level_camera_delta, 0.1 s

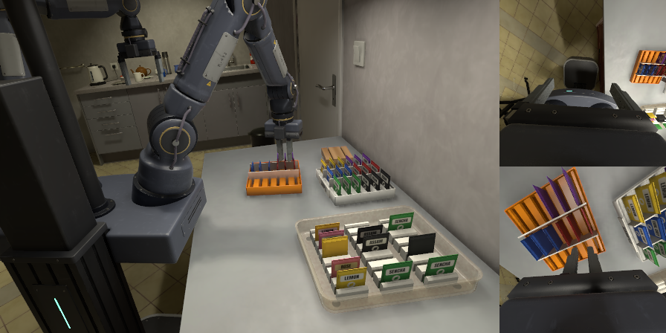R 75 391 907, 0 100 0, 91 0 -41, 18. L -368 119 1042, 0 100 0, 99 0 -14, 110. Base. Camera 500, -4 41 91, 99 11 0

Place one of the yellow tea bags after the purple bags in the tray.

R510501447500520500500 L500500500500500500500 B500500500
